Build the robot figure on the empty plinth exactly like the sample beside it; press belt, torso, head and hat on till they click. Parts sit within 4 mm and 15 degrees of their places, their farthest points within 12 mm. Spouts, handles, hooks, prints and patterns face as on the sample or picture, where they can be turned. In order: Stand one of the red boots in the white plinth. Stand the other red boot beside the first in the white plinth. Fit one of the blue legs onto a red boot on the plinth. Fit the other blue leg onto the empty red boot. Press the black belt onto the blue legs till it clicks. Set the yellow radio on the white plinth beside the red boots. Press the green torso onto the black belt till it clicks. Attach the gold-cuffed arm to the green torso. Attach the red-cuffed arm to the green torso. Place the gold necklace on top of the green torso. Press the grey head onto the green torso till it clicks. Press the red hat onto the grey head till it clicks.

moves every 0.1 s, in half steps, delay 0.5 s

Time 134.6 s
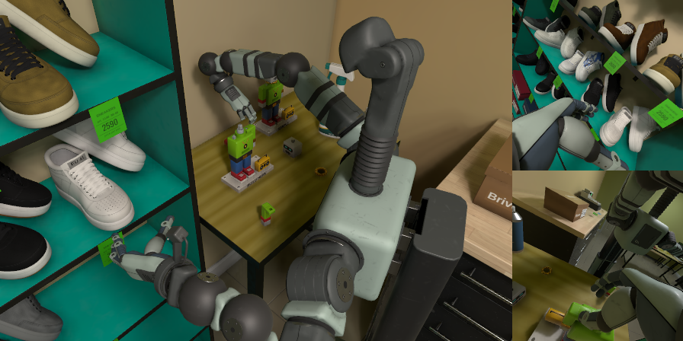C541 R495687524531594517548500412035t513516605i520563606m505563605r492534555e527630496 L452639365485513598594470519081t513510603i518411604m503411605r489410602e506671284

R496486491499538502500
R496488491500538500500
R495490488500538500500
R496490486499538502500
R497490485499538502500
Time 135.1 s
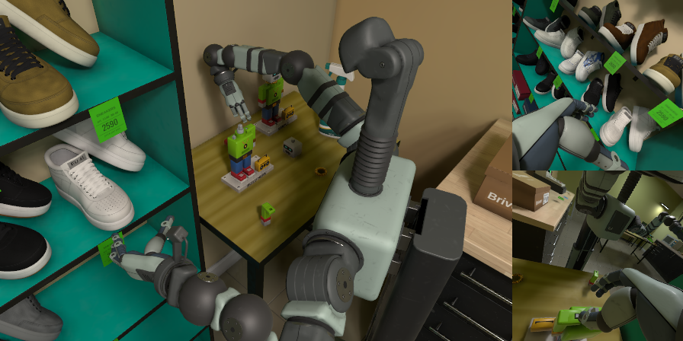C541 R493683521534594504514499401035t513516605i520563606m505563605r492534555e530629498 L452639365485513598594470519081t513510603i518411604m503411605r489410602e506671284

R499490486502538501500
R499490486502538501500
R497492485499538502500
R497492485499538502500
R497494485500538500500
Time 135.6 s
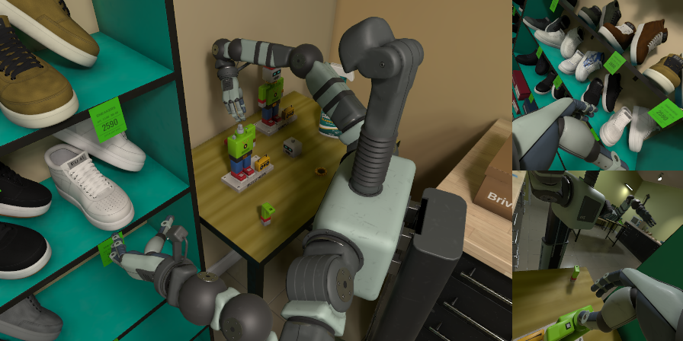C541 R491680518533594492479499402035t513516605i520563606m505563605r492534555e537626502 L452639365485513598594470519081t513510603i518411604m503411605r489410602e506671284

R500494484500538500500
R501494482501538503500
R501494482501538503500
R501496482500538500500
R501498482500538500500e549520524
